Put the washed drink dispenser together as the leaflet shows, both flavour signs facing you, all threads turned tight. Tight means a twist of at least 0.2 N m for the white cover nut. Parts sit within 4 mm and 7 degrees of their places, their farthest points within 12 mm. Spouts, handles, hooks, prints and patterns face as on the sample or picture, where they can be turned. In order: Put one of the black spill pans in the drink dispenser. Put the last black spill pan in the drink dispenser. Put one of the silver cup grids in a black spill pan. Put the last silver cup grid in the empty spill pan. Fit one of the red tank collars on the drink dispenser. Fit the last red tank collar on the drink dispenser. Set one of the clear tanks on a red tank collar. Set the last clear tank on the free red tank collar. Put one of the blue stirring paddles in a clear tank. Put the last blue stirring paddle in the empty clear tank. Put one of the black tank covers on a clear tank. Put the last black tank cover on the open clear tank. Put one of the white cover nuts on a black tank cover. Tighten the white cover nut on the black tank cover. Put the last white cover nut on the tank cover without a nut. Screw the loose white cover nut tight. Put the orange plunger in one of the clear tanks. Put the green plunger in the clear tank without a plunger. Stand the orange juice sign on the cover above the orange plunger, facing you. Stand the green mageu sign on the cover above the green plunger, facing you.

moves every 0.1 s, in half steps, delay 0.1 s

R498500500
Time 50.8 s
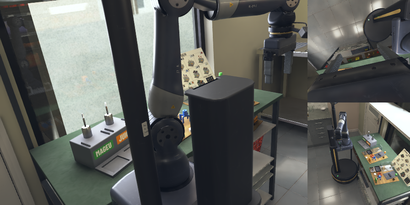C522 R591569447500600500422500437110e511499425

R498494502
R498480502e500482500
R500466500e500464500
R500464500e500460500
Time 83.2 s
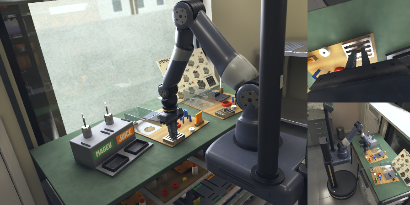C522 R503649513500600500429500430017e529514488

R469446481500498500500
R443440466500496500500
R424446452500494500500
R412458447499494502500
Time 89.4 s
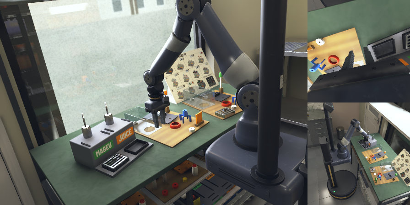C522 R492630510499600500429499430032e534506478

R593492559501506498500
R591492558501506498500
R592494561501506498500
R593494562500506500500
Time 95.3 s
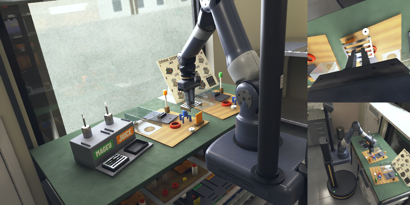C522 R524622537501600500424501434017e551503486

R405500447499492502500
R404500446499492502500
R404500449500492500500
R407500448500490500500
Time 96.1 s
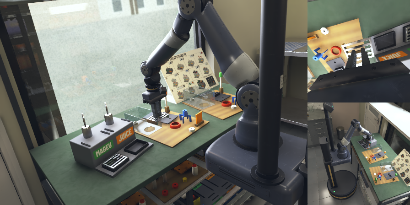C522 R485623516500600500433500426017e533507479

R407518448500492500500
R414530453500492500500
R434546462499494502500
R457554475499496502500
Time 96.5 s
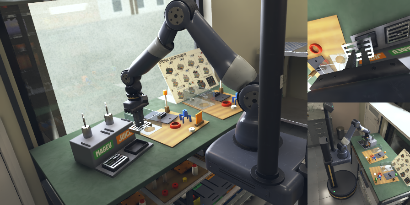C522 R465627506501600500438501422017e520514475

R481546489
R497532498
R503516499
R503508499
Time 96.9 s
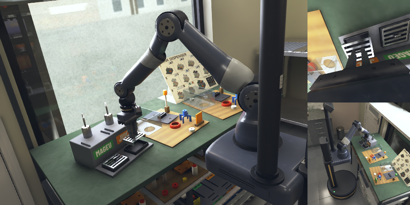C522 R458637502500600500439500421017e513521476

R503502499
hold
hold
hold
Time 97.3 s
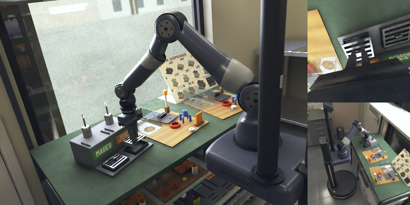C522 R459639502500600500439500421017e512521476

hold
hold
R506496502
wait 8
R503510499
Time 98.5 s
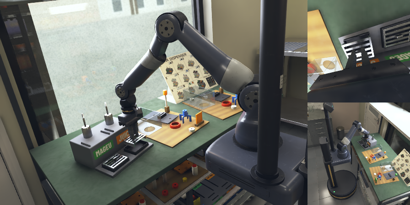C522 R459639502500600500439500421017e513521476

R501524498501500503500
R501526498
R503522499
R504518501
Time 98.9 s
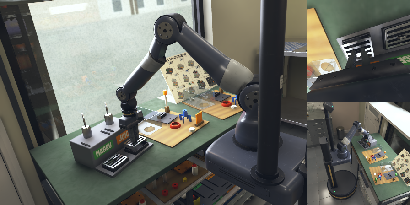C522 R459643502499600500439499421017e511524477

R503518499
R503518499
R503516499
hold
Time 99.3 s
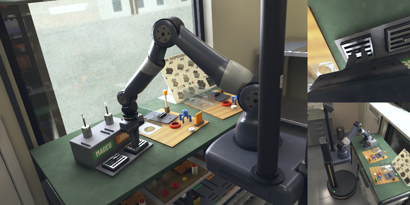C522 R459648502499600500439499421017e509526478

hold
hold
R503498499500500500510
hold
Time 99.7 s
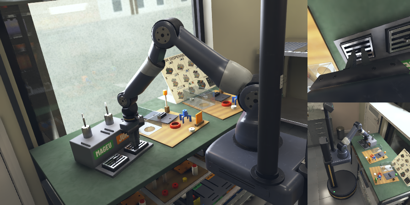C522 R459648502499600500439500421021e509526478

hold
hold
R503494499
R503480499
R506464502500498500500
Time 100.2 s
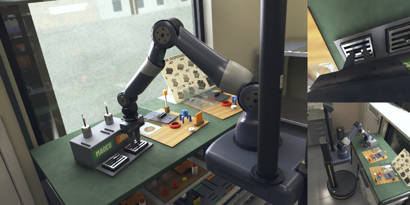C522 R459647502499600500439500421027e510525477

R528448509498490496500
R554442517496482495539
R578450527494476491500
R596466534493470488500
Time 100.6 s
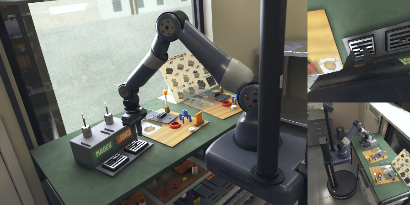C522 R466637505502600498447500415032e518517478

R602480536495466487500
R603486537495466487500
R605490538496466485500
R604494540496466485500
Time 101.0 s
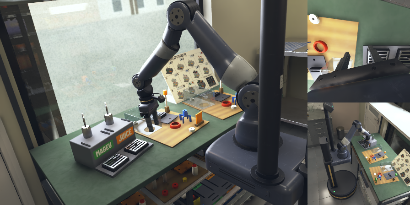C522 R488633512512599496469500405066e527512482

R603496541497464486500
R600494545499464484500
R596494547500466486500
R597494552500466486500
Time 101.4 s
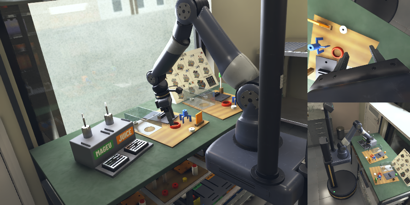C522 R510632522524597498495500400066e534510486

R596494554501466484500
R594494557503466485500
R591494562505466486500
R588494566505466486500
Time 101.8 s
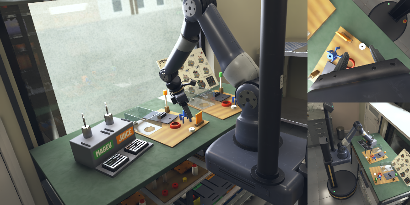C522 R530631533533594506520499402066e542508490

R586494569506466485500
R582494571507466486500
R582494575509466487500
R579494579509466487500
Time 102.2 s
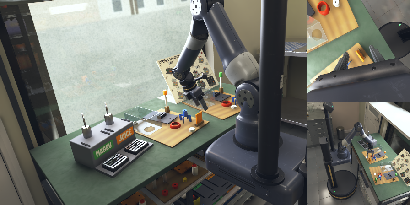C522 R548630548539590519544500410066e549509495

R576494584508466488500
R572492586510466490500
R570492589512466489500
R568494588512466489500
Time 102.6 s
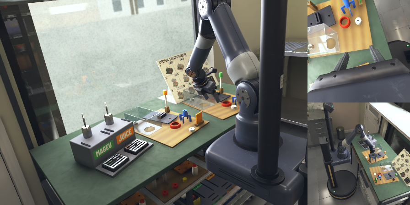C522 R565628566540585534565499424066e557510501

R567500587511466491500
R565504589513466492500
R565514586512468493500
R559524580513470495500
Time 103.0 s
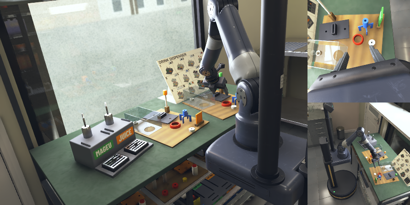C522 R580629585536579550582499443066e567515509

R546542563511476495500
R529552542507484497500
R512546521504492501500
R503532507
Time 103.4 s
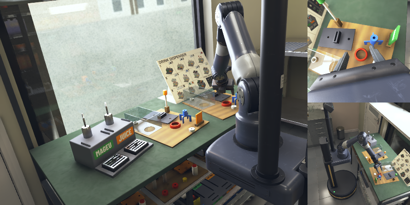C522 R589638597530575559590499456066e573524517

R498518499
R498508499
hold
hold
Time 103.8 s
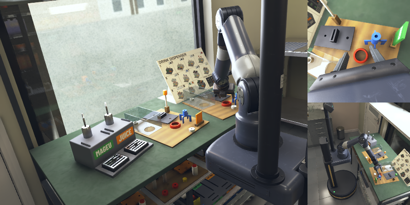C522 R589642597529574560590500457066e573526519

hold
hold
hold
R497500498
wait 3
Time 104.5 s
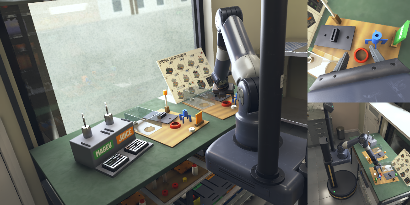C522 R588642597529574560590500457066e572526519

R501514498500502500500
R500528500
R500536500501502498500
R500534500
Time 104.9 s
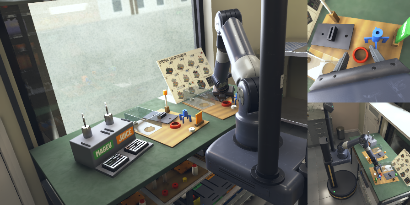C522 R588646597530574560590500456066e572529521

R499526497
R499514497
hold
hold
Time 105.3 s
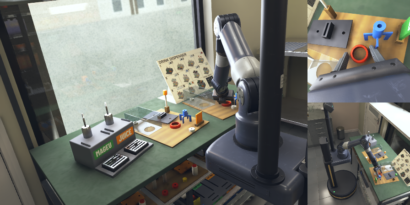C522 R588651597530574560590500455066e571533524

R501498498500500500460
R501498498500500500460
R501498498500500500460
R501498498500500500490
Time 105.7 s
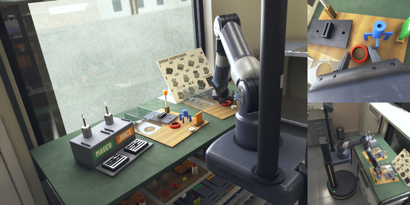C522 R588651597530574560590499455056e572533523

R501498498500500500490
R500498500500500500490
hold
R499500497
hold
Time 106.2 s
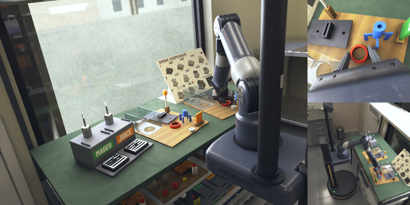C522 R588651597530574560590499455056e572533523

hold
hold
R501480498
R500458500
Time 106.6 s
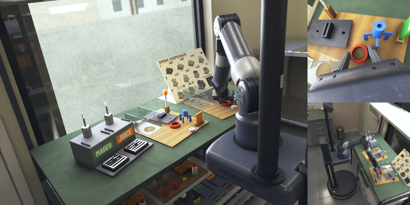C522 R588651597530574560590499455056e572532523

R497430498
R490410493
R481398489
R467398485500498500500
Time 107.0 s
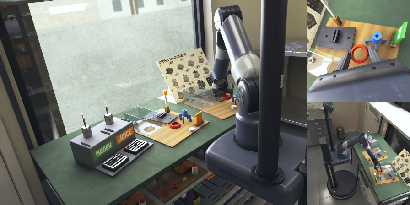C522 R587637597530574560590500455056e571523517

R450406478500496500500
R435418470500496500500
R424432465500496500500
R413446460500494500500
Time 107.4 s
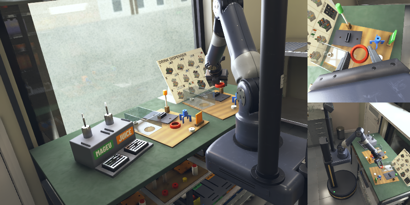C522 R575616591529574561591500458056e565508500

R407462458499494502500
R403472458499494502500
R403478458500494500500
R400482455500494500500
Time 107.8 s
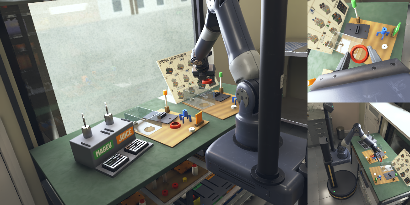C522 R554608582526574562592500462056e557503491

R402482455500494500500
R402482455500494500500
R402482455499494502500
R401482457499494502500
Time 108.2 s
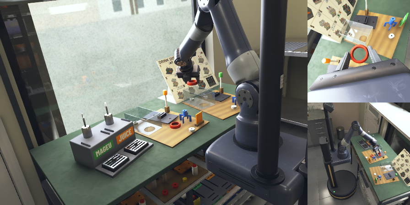C522 R535604574524574563594499465056e551502486

R401482457500494500500
R400482455500494500500
R404482456500494500500
R404482456499494502500
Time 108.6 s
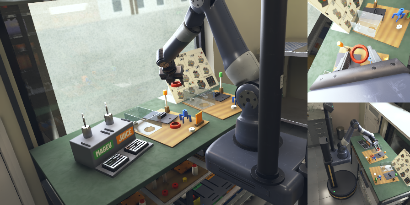C522 R511600563521574564595499470056e542502479

R402480455501494503500
R404480456502494501500
R404482456500494500500
R401482457500492500500
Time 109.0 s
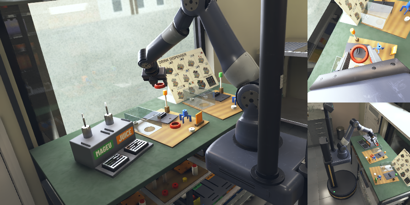C522 R490596554518574565597500474056e533505475

R402482455500492500500
R402482455500494500500
R402482455499494502500
R404482456499494502500
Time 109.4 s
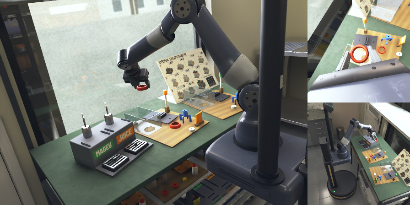C522 R468592544515574566598499479056e523510471

R402482455500494500500
R402484455500494500500
R402488455502494501500
R406492457501494503500
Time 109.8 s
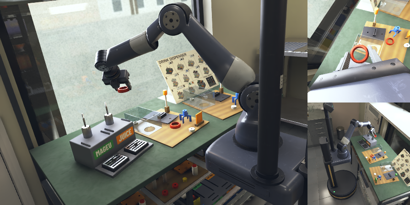C522 R446589535512574566598499483056e511519468

R417506462499494502500
R434516469500494500500
R465524483
R490522493
